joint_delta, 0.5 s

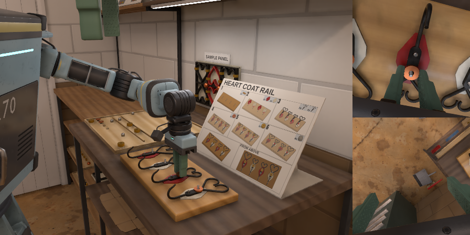R joints 147 57 -101 98 -60 113 -135, 380 -336 458, 0 0 -100, 0 100 0, 110. L joints 76 23 -76 86 67 -92 86, 488 108 46, 0 0 -100, -45 89 0, 22. Torso joints 502. Base. Camera 454 -714 457, 3 96 -29, 100 -4 -2

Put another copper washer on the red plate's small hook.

L499500499499498502499512 B500500500
